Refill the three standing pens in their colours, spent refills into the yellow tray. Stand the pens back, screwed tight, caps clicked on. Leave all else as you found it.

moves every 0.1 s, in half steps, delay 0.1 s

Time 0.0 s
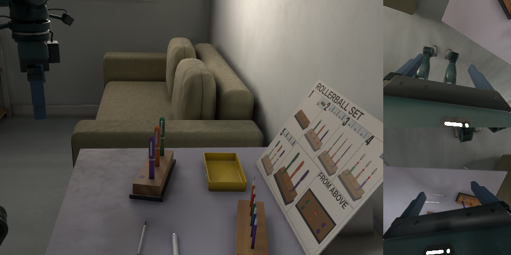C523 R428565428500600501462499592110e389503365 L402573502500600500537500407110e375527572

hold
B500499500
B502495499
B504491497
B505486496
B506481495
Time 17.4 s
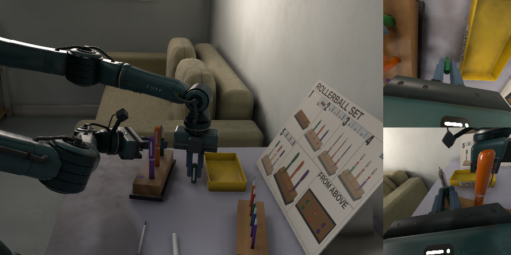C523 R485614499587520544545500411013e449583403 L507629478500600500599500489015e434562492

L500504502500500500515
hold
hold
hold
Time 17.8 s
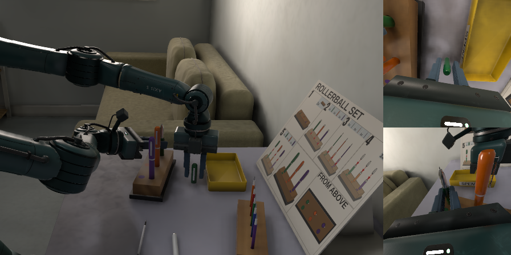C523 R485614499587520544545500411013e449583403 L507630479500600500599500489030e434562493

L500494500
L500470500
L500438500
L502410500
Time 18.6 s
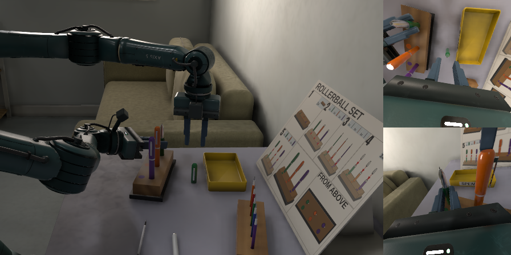C523 R485614499587520544545500411013e449583403 L505601480500600500599500489030e433548503

L429450555
L413478567
L414500565
L437536546
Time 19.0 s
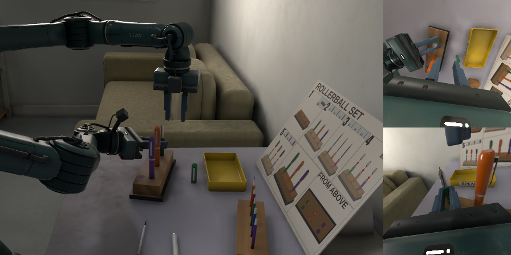C523 R485614499587520544545500411013e449583403 L489595493501600500599499489030e421546526

L465566524
L487570509
L497552503
L500526500
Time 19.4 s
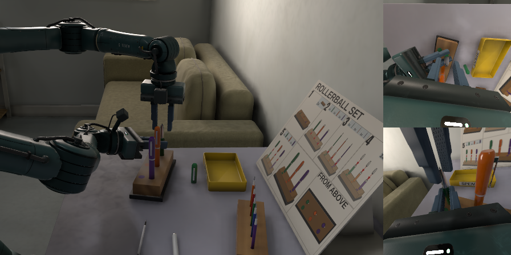C523 R485614499587520544545500411013e449583403 L484607496500600500599500489030e417552530

hold
L500500500
L500500500500500500470
hold
hold
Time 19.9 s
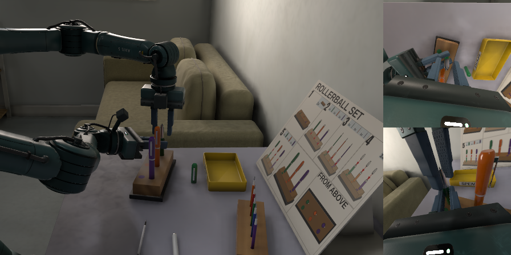C523 R485614499587520544545500411013e449583403 L484608496500600500599500489022e417553530

hold
hold
hold
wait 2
L500500500500456498500
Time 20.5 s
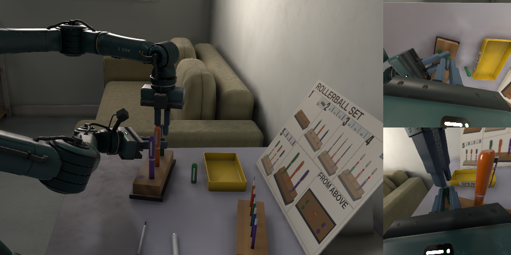C523 R485614499587520544545500411013e449583403 L484608496500600500599500489011e417553530

L500500500500412498500
L500500500500392500500
L502500500500392500500
L502500500500392500500
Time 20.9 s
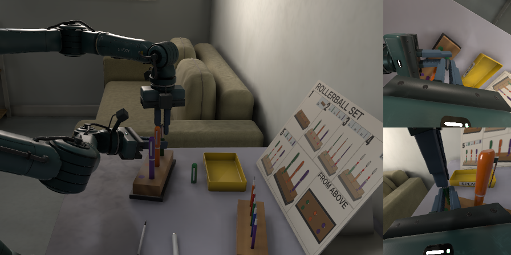C523 R485614499587520544545500411013e449583403 L484608496500600500588500548011e417553530

L500500500500392500500
L500500500502390499500e500498500
L500500500502390499500
L502500500500392500500
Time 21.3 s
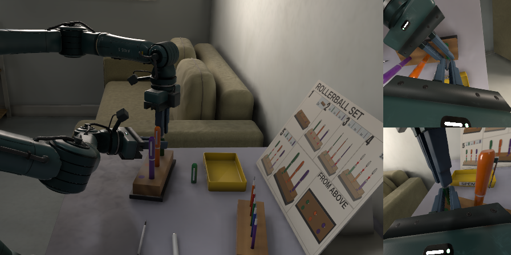C523 R485614499587520544545500411013e448583403 L484608496500600500528500596011e417553531

L502500500500392500500
L502500500502390500500
L500500500502390500500
L500500500502390499500
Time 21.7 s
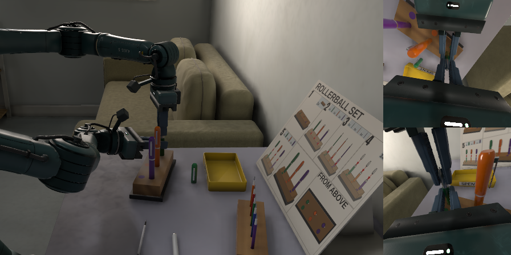C523 R485614499587520544545501411013e448583403 L484608496499600499451500587011e417554530

L500500502502392499500e500496502
L501500502500392500500
L501500502500392500500
L502500500502390500500
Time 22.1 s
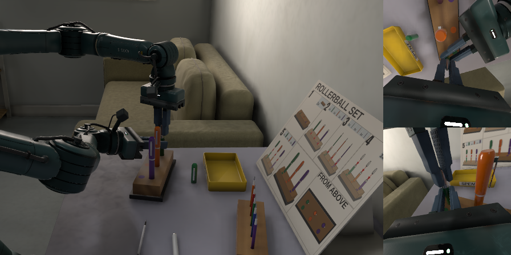C523 R485614499587520544545500411013e449583403 L484608496500600499404500527011e417554531

L500500500502390500500
L500500500500390500500
L500500502500398500500
L501500502502436500500
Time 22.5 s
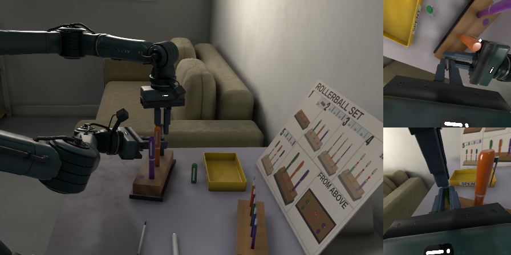C523 R485614499587520544545500411013e449583403 L484608496500600499413500450011e417555531

L502500500502476500500
hold
hold
L500500500500500500512
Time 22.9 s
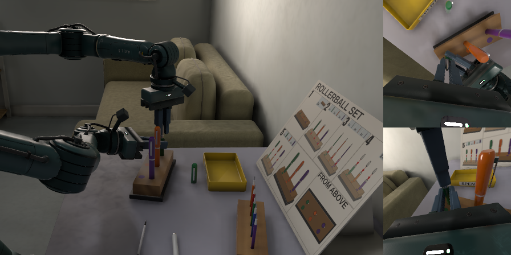C523 R485614499587520544545500411013e449583403 L484608496500600500424500435011e417555530

hold
hold
hold
L500500500500508500500
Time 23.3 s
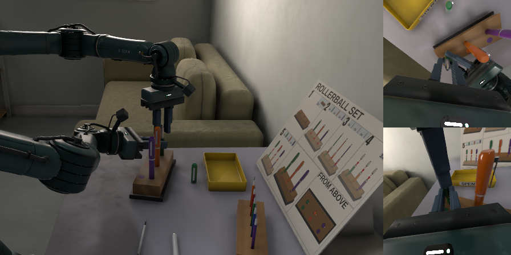C523 R485614499587520544545500411013e449583403 L484608496500600500424500434023e417555530

L500500500500546500500
L500500500500588500500
L500500500500610500500
L500500500500616500500
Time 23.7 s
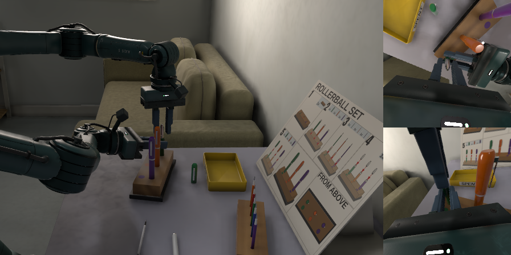C523 R485614499587520544545500411013e449583403 L484608496500600500402500481023e417555530

L500500500500616500500
L500500500498616500500
L500500500498616500500
L500500500500614500500
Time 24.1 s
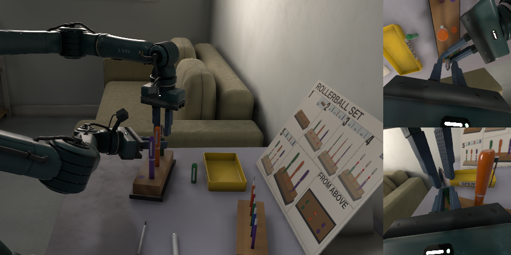C523 R485614499587520544545500411013e449583403 L484608496500600500421500561023e417554530

L500500500500614500500
L500500500500616500500
L500500500500616500500
L500500500500614500500
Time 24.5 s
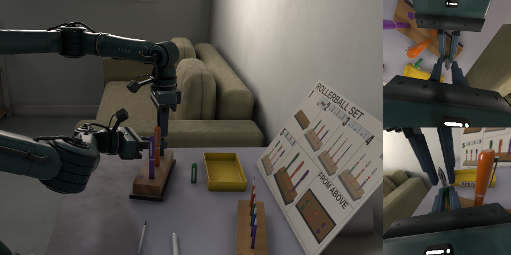C523 R485614499587520544545500411013e449583403 L484608496500600500492500600023e417554530

L500500498498614500500
L500500500498616500500
L500500500500616500500
L500500500500614500500
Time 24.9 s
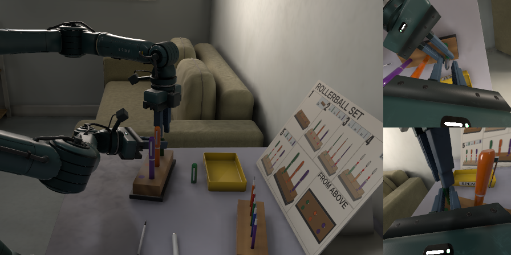C523 R485614499587520544545500411013e449583403 L484608496500600500569500573023e417553530

L500500500500614500500
L500500500500616500500
L500500500500616500500
L500500500500614500500
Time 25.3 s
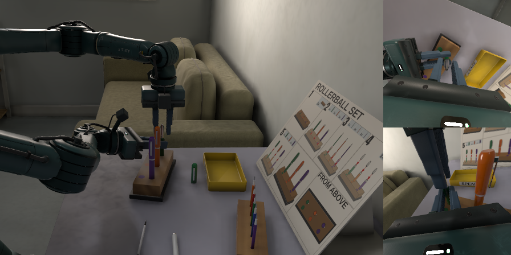C523 R485614499587520544545500411013e449583403 L484608496500600500600500498023e417553530

L500500500500616500500
L500500500500616500500
L500500500500614500500
L500498500500614502500
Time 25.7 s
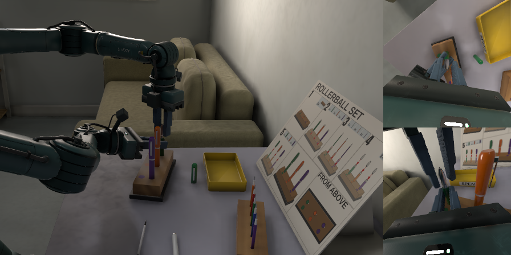C523 R485614499587520544545500411013e449583403 L484608496500600500565500424023e417553531

L500498500500616502500
L500500500500608500500e500492500
L500500500500568500500
L500500500500526500500
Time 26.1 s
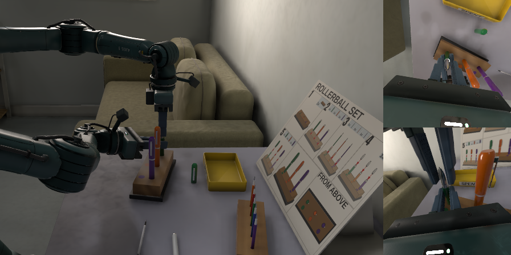C523 R485614499587520544545500411013e448582403 L484608496500600500501500400023e417551530

hold
hold
L500500500500500500477
hold
hold
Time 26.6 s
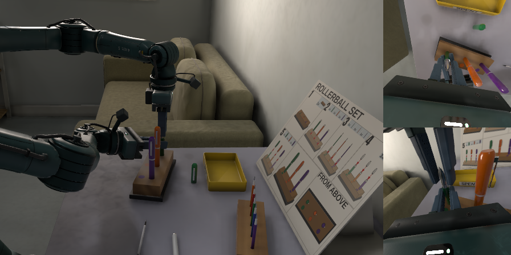C523 R485614499587520544545500411013e448583403 L484608496500600500499500400017e417551530

hold
hold
hold
L500500500500492500500
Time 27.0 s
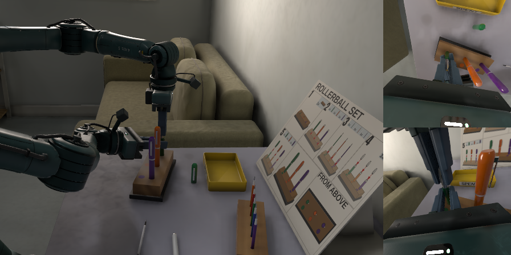C523 R485614499587520544545500411013e448583403 L484608496500600500499500400011e417551530

L500500500500454500500
L500500500500412500500
L500500500500390500500
L500500500500386500500
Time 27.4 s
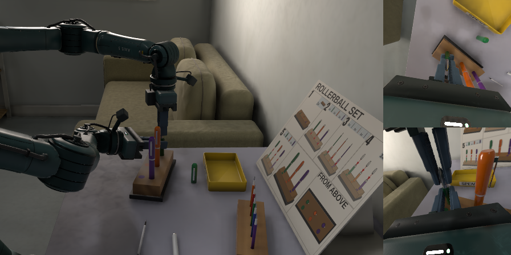C523 R485614499587520544545500411013e448583403 L484608496500600500549500413011e417552530

L500500500500384500500
L500500500502384500500
L500500498502386500500
L500500498502386499500
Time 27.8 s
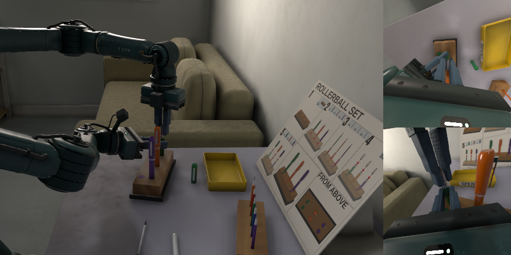C523 R485614499587520544545501411013e448583403 L484608496499600500598501478011e417553530

L500500498500384498500e500498502
L500500498500384500500
L502500499500386500500
L502500499500386498500
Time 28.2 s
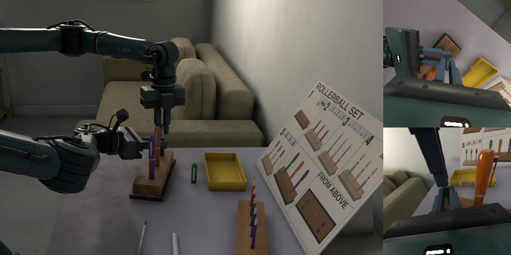C523 R485614499587520544545501411013e449583403 L484608496499600500582501558011e417553530

L500500500500384498500
L502500500500384500500
L502500500500384500500
L502500500502386499500
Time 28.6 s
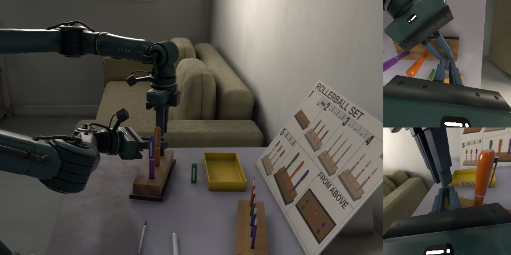C523 R485614499587520544545501411013e449583403 L484608496500600499511501599011e417554530

L502500500502386499500
L502500500502384500500e502494499
L502500500502384500500
L501500502502384500500
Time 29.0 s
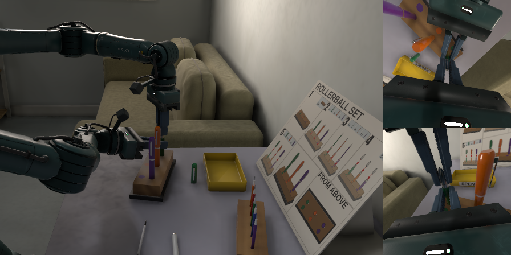C523 R485614499587520544545501411013e449583403 L484608496500600500434500575011e417553530

L501500502502386500500
L501500502502384499500
L501500502502384499500
L501500502500384500500
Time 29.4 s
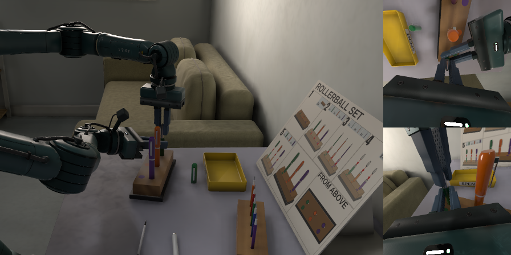C523 R485614499587520544545500411013e449583403 L484608496500600500400500501011e417554530

L501500502500384500500
L500500502502392500500
L500500502502432500500
L500500502500474500500
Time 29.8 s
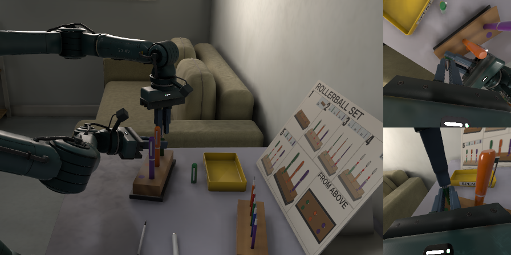C523 R485614499587520545545500411013e449583403 L484608496500600500423500436011e417555530

R500500498
hold
L500500500502500500512
hold
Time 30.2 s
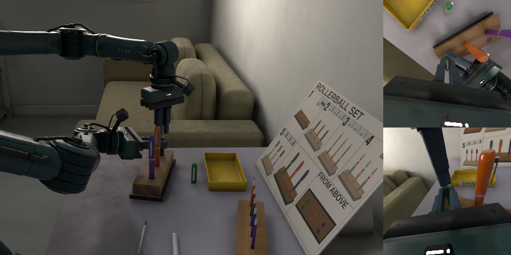C523 R485614499587520545545500411013e449583403 L484608496500600499425500434011e417555530

hold
hold
L500500500500508500500
L500500500500546500500
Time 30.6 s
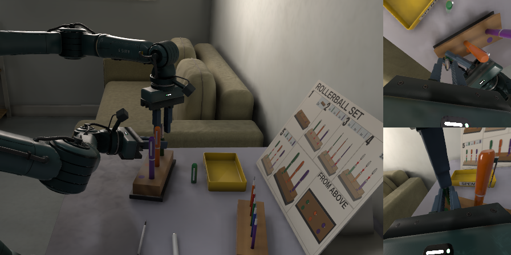C523 R485614499587520545545500411013e449583403 L484608496500600500423500436023e417555530

L500500500500588500500
L500500500500610500500
L500498500500616500500
L500498500498616500500
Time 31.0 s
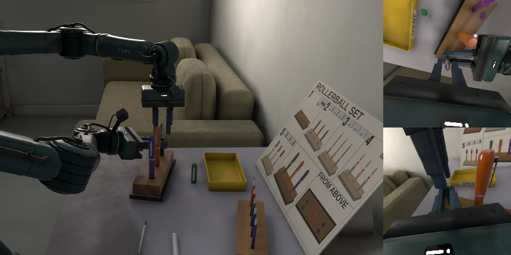C523 R485614499587520545545500411013e449583403 L484608496500600500400500502023e417554530

L500500500498616500500
L500502500500614500500
L500500500500614500500
L500500498500616500500
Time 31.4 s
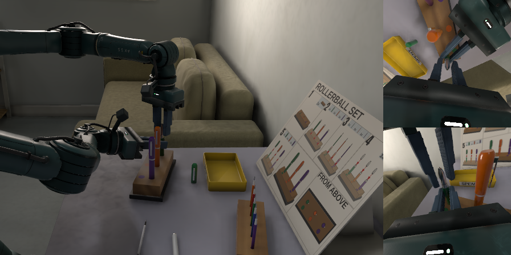C523 R485614499587520545545500411013e449583403 L484608496500600500435500576023e417554530

L500500500500616500500
L500500500500616500500
L500500500500616500500
L500500500500616500500
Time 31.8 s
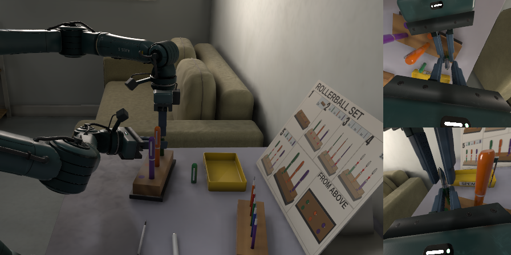C523 R485614499587520544545500411013e449583403 L484608496500600500513500599023e417553530

L500500500500614500500
L500500500498614500500
L500500500498616500500
L500500500500616500500
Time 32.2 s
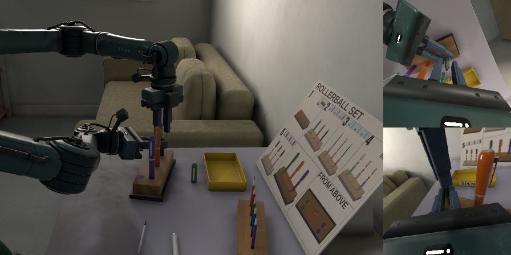C523 R485614499587520544545500411013e449583403 L484608496500600500582500557023e417553531

L500500498500614500500
L500500498500614500500e502490499
L500500500500616500500
L500498500500616500500
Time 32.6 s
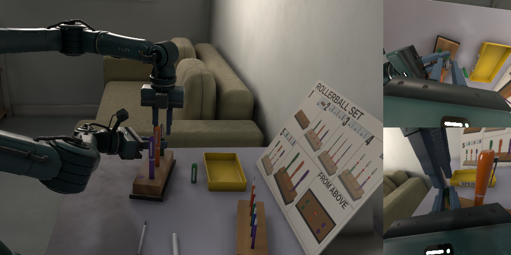C523 R485614499587520544545501411013e449583403 L484608496500600500597500477023e417552531

L500500500500616500500
L500500500500614500500
L500500500500614500500
L500500500500614500500
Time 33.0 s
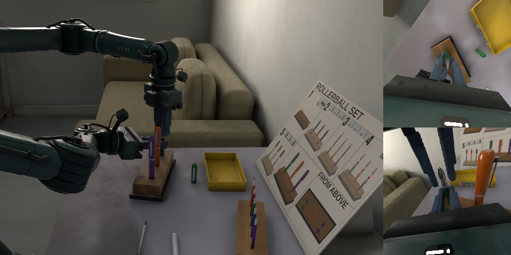C523 R485614499587520544545500411013e449583403 L484608496500600500548500413023e417552531

L500500500500608500500
L500500500500570500500
hold
hold
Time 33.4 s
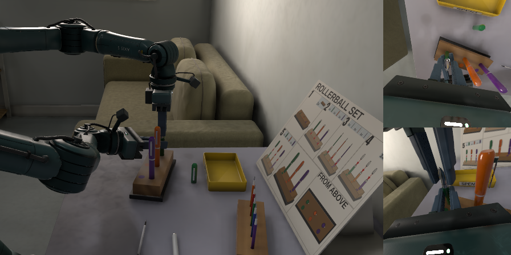C523 R485614499587520544545500411013e449583403 L484608496500600500499500400023e417551531

hold
L500500500500500500477
hold
hold
hold
